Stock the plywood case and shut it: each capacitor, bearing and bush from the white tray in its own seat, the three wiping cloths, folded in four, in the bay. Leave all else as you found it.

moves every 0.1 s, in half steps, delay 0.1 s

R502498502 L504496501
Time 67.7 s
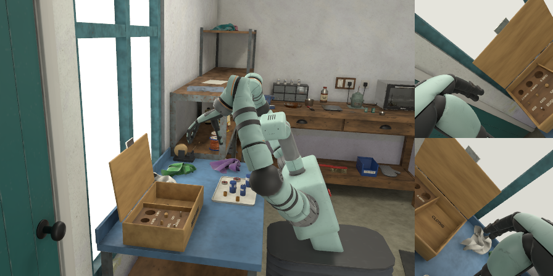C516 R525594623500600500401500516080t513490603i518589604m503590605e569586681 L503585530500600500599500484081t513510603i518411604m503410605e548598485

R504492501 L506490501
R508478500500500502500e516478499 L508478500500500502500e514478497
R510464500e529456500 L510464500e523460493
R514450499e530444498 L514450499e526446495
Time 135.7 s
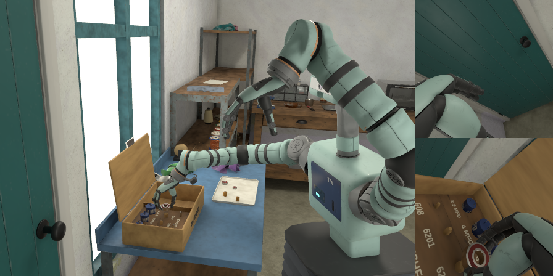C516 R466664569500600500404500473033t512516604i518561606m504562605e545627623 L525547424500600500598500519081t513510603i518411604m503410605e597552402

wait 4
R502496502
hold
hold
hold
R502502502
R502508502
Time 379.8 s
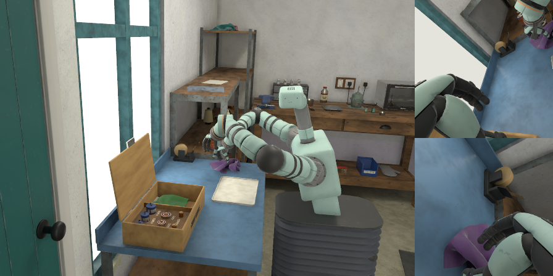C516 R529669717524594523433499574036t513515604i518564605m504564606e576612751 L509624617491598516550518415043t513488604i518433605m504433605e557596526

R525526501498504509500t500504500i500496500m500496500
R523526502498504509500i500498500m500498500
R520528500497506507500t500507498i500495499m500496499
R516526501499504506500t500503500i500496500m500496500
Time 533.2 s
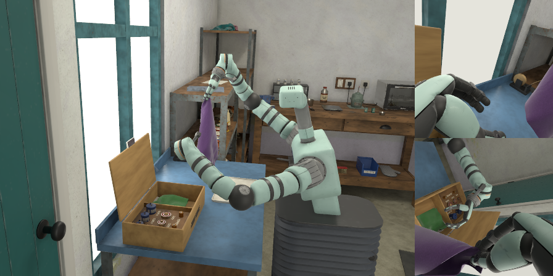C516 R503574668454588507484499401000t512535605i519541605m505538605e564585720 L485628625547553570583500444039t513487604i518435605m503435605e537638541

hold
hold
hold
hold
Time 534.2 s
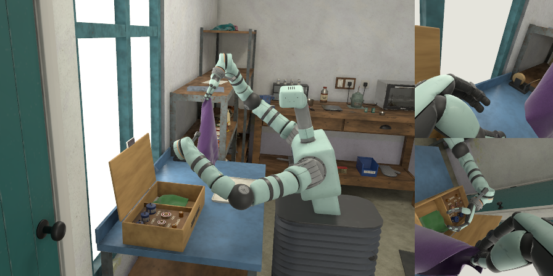C516 R503574668454588506486500401000t512535605i519541605m505538605e564585720 L485628625548553570583500444039t513487604i518435605m503435605e537638541

R508478500e503486493 L506476499500500502500e502486510
R510460500e506468489 L506460501e507468513
R512446498500500502500e509458482 L508446500e509452516
R510444500e505456475 L508442500e508450521
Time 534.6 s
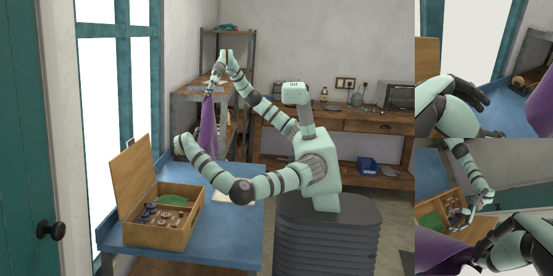C516 R504566668452588506487500401000t512535605i519541605m505538605e566579718 L486620625547554570583500444039t513487604i518435605m503435605e538631542

R504448501e507456476 L504448501500500502500e508450521
R498456500e506458480 L500456502e508454521
R498458502e506458480 L498458502500500500500e508454521
R498458502e507460482 L500458502e508454519
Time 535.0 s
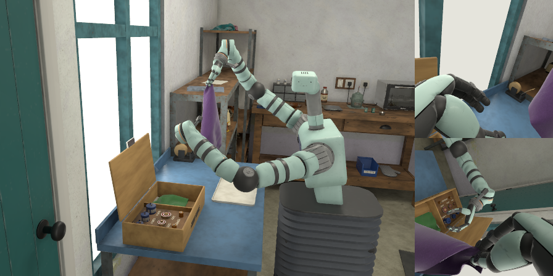C516 R504555668452588506487500401000t512535605i519541605m505538605e568568714 L486610625547554570582501443039t513487604i518435605m503435605e541620545

R500458502e506460480 L502458502e508454519
R500460502e506460480 L502460500e508456521
R500466500e505466483 L500466502500500498500e507460523
R498476502e502474487 L498476502e506466521
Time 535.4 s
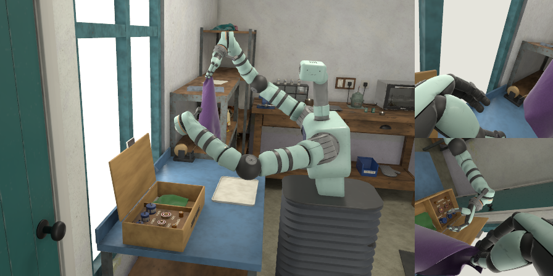C516 R504547668452588506487500401000t512535605i519541605m505538605e570559710 L486601625548553570582501443039t513487604i518435605m503435605e543610549

R496492503500500498500e496492491 L498492502e503484518
Le500498510
hold
hold
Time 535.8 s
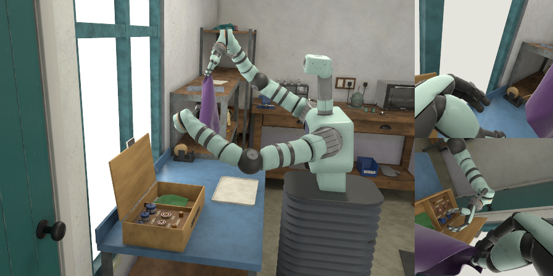C516 R503547668453588506487500401000t512535605i519541605m505538605e569558709 L485601625548553570582500443039t513487604i518435605m503435605e544608550

hold
hold
hold
L509504502503498495500
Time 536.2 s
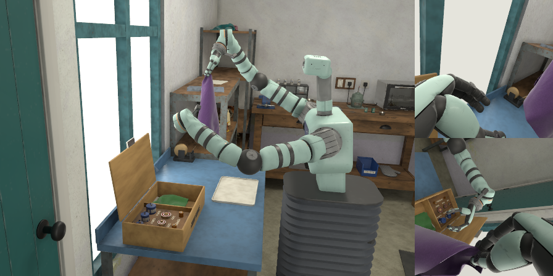C516 R503546668453588506487500401000t512535605i519541605m505538605e570558709 L485601625548553570582500443039t513487604i518435605m503435605e544608550

L511514504506496491500
L515522505511494486500
L520526508515492483500
L522530508515492481500
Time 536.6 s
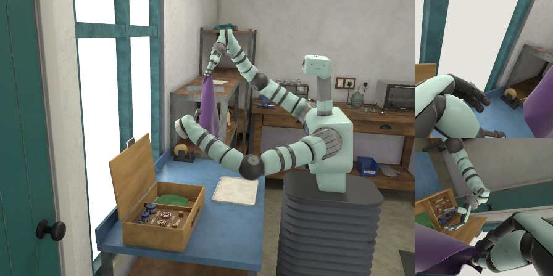C516 R503546668453588506487500401000t512535605i519541605m505538605e570558709 L488606626549542576585496447039t513487604i518435605m503435605e546615547

L524530507515492481500
L524530509517492480500
L522530510517492480500
L520532508515492481500
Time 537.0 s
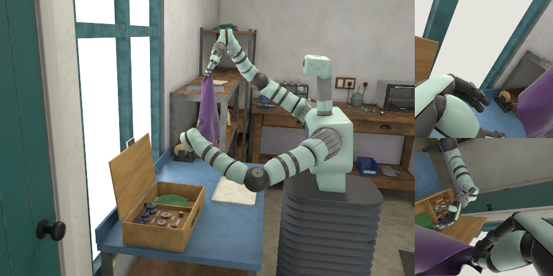C516 R503546668453588506487500401000t512535605i519541605m505538605e570558709 L492613628550525583587489452039t513487604i518435605m503435605e551625544

L520532508515490481500
L522530510517490480500
L525530513517492482500
L524532516515492483500
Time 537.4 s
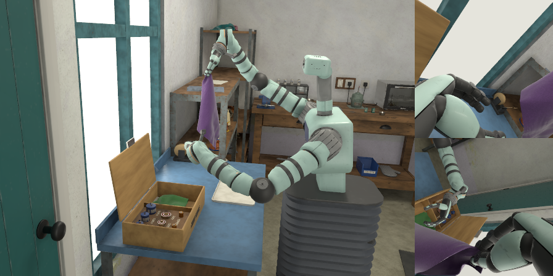C516 R503546668453588506487500401000t512535605i519541605m505538605e570558709 L497620631546508589588482456039t513487604i518435605m503435605e556634542

L524532520515492481500
L525530524517492480500
L525530526515492481500
L528530527515492481500
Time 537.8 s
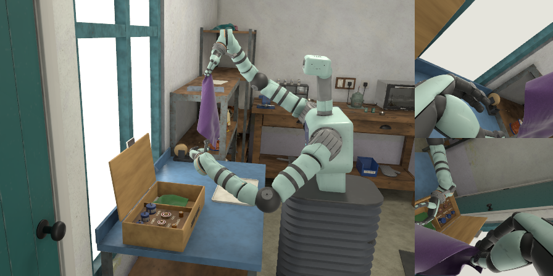C516 R503546668453588506487500401000t512535605i519541605m505538605e570558709 L501627635540491591588474459039t513487604i518435605m503435605e562643543

L527530525515492483500
L523526524513492483500
L520522520511494486500
L518516517510496490500
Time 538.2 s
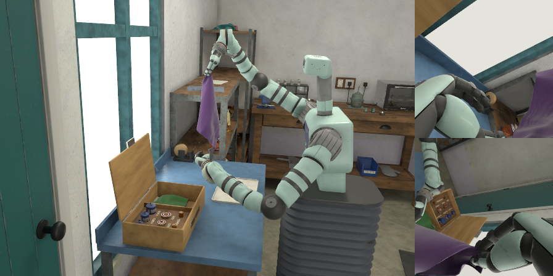C516 R503546668453588506487500401000t512535605i519541605m505538605e570558709 L506633641533477592586468461039t513487604i518435605m503435605e568650545

L513510512507496493500
L507504505503498495500
hold
hold
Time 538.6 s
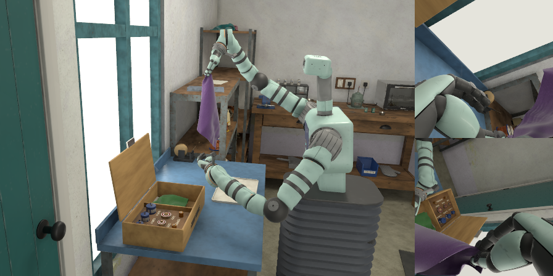C516 R503546668453588506487500401000t512535605i519541605m505538605e570558709 L507635642530473591585466461039t513487604i518435605m503435605e570652546

L502496502
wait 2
L505494507
L509494516502500500500
L513492526504498499500
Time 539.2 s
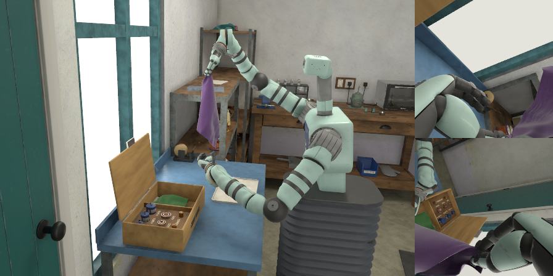C516 R503546668453588506487500401000t512535605i519541605m505538605e570558709 L507634644530472591585466461039t513487604i518435605m503435605e569652547

L516492531505498497500
L516492531505498497500
L514490532505496497500
L515490534507496496500
